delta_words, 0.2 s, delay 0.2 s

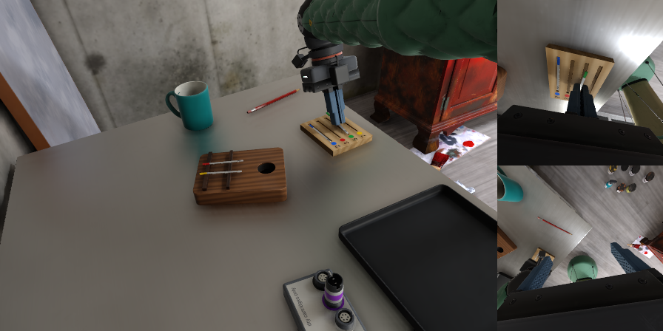R 72 169 933, 0 100 0, 24 0 97, 110. L 148 419 665, 15 94 -32, 91 0 42, 3. Camera 1314, -7 62 78, 99 11 0

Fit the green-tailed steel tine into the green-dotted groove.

R right 0 tipaway 0 L down 4 close 3
